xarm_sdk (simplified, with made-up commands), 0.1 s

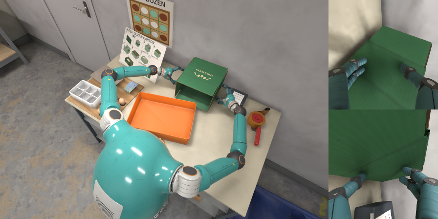R 751 -68 126, 55 79 -29, 50 -3 86, 77, tips 0 -48 146, 12 50 146, -12 44 146. L 707 233 125, 68 -60 -42, 50 -3 86, 77, tips 0 47 145, 12 -45 147, -12 -50 146. Base. Camera -132 -283 1117, 44 36 -83, 63 -78 -1
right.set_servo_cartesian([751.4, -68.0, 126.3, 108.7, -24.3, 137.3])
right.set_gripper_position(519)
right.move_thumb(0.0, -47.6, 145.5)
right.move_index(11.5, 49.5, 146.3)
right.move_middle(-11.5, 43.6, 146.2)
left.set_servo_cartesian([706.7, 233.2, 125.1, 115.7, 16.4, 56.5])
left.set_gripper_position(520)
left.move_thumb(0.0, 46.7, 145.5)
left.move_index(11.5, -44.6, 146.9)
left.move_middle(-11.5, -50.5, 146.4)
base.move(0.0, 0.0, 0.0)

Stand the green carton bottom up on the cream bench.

right.set_servo_cartesian([749.0, -59.7, 156.8, 108.4, -24.7, 138.1])
right.set_gripper_position(416)
right.move_thumb(0.0, -44.6, 145.7)
right.move_index(11.5, 43.8, 146.5)
right.move_middle(-11.5, 43.0, 146.2)
left.set_servo_cartesian([706.5, 225.1, 155.3, 115.4, 17.1, 56.0])
left.set_gripper_position(504)
left.move_thumb(0.0, 45.7, 145.6)
left.move_index(11.5, -45.7, 146.9)
left.move_middle(-11.5, -45.4, 147.1)
base.move(0.0, -0.1, 0.0)
